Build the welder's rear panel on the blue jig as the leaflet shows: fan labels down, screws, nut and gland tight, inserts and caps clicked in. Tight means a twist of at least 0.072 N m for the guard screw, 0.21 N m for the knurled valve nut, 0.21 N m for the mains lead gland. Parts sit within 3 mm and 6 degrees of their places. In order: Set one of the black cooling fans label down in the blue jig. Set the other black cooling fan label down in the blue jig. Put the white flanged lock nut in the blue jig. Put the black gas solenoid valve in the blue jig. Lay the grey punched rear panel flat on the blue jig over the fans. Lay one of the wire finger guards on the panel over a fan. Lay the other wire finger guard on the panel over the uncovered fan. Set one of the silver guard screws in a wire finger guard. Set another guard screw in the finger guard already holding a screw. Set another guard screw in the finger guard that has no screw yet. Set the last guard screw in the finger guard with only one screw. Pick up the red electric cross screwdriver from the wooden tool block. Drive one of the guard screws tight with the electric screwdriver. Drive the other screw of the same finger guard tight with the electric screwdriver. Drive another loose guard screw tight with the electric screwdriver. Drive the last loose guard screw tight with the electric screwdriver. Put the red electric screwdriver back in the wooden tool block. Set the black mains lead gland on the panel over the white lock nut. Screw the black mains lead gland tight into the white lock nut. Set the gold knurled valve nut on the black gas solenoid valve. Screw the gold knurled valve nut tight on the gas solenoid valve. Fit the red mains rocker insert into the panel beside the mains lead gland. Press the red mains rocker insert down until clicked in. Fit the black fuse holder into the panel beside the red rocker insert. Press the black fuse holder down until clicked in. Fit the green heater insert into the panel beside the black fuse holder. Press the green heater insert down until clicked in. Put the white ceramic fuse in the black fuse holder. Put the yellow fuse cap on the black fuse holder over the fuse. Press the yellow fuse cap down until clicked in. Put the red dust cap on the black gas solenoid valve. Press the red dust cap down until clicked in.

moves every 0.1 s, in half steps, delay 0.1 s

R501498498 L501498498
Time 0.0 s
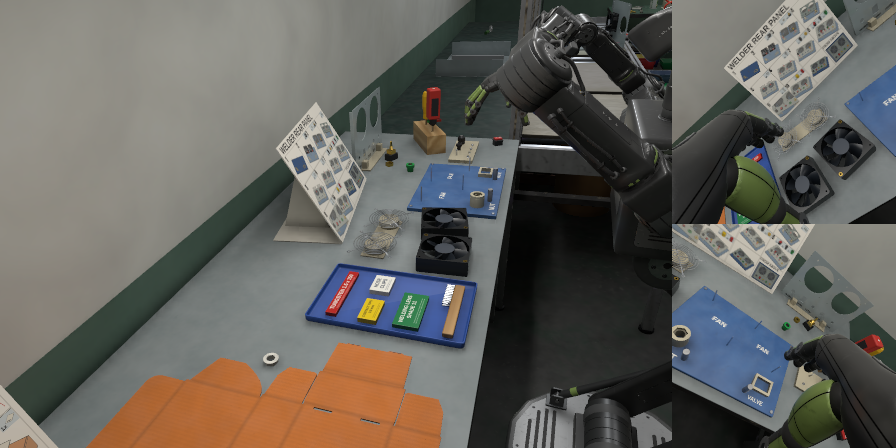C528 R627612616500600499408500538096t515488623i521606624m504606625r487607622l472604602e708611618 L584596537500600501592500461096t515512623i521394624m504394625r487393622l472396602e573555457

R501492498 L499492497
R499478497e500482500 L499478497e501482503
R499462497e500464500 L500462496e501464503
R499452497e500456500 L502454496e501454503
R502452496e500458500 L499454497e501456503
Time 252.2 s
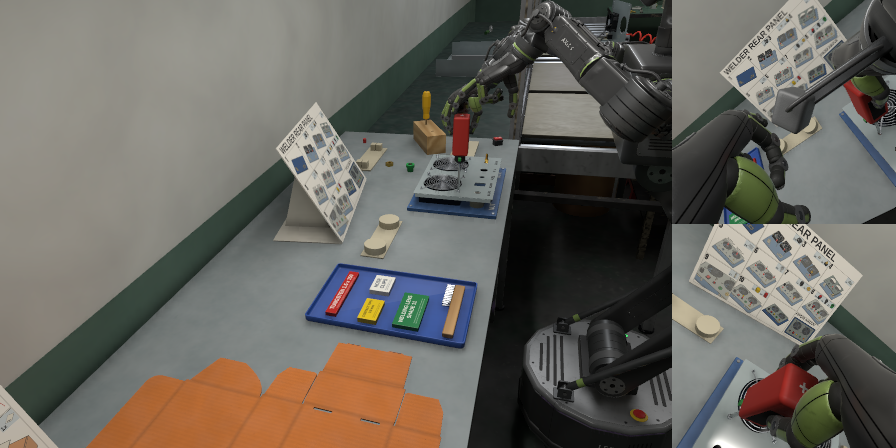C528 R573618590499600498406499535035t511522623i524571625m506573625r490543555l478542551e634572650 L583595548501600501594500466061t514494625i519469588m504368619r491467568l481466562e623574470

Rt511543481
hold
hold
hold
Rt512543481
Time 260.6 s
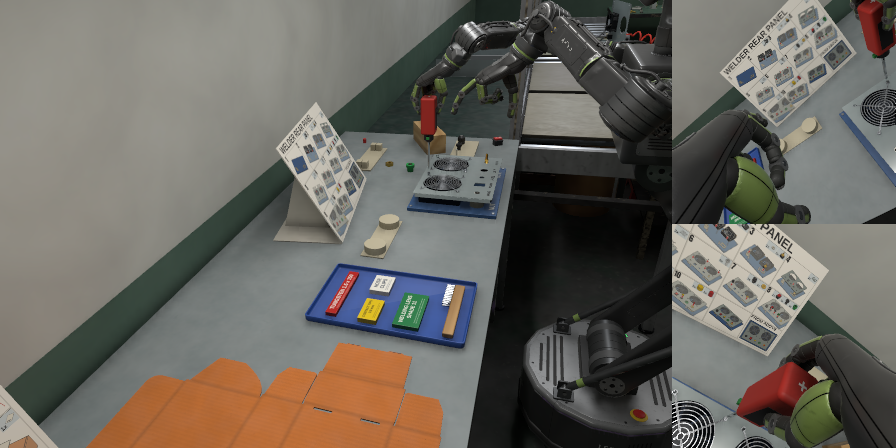C528 R557613625499600499407499536035t515522624i524573625m505573626r490543555l478542551e639574666 L583595548501600501594499466061t514494625i519469588m504368619r491467568l481466562e623574470

R508508497502500501500
R505506498504500502500
R504502500
hold
Rt503541482m500478490
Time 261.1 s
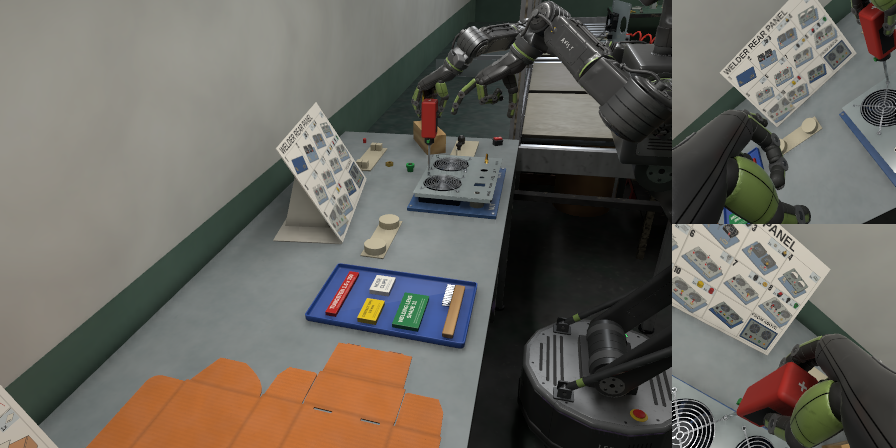C528 R557615624498600501407498536035t515522624i524573625m505573626r490543555l478542551e639574666 L583595548501600501594499466061t514494625i519469588m504368619r491467568l481466562e623574470

hold
hold
R504494502497500501500
R503494503
R503496503
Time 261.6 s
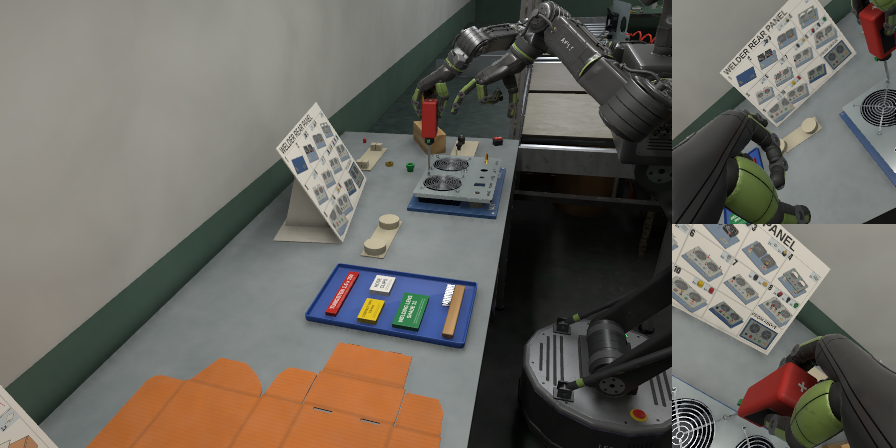C528 R558615624498600501407498536035t514522624i524572625m505573625r490543555l478542551e639574666 L583595548501600501594499466061t514494625i519469588m504368619r491467568l481466562e623574470

R504498502
hold
hold
hold
R502496501497502501500
R502494501497504501500
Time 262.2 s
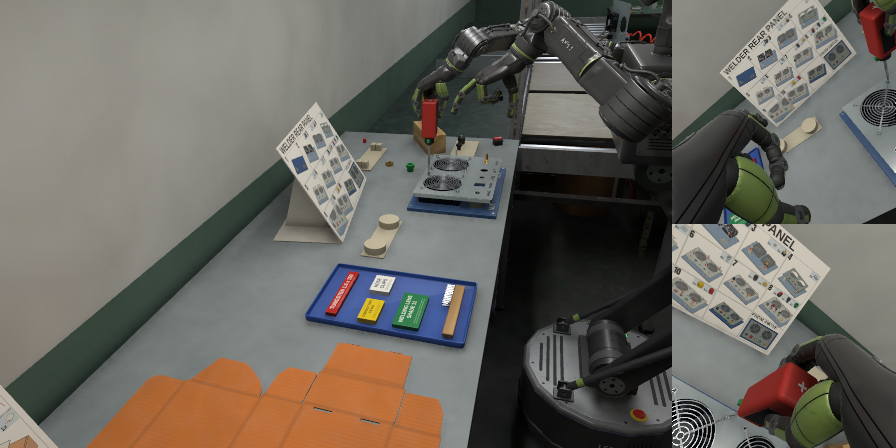C528 R558616624498600500407498536035t514522624i524572625m505573625r490543555l478542551e639575666 L583595548501600501594499466061t514494625i519469588m504368619r491467568l481466562e623574470

R502496501
hold
hold
hold
R504494502498502499500
hold
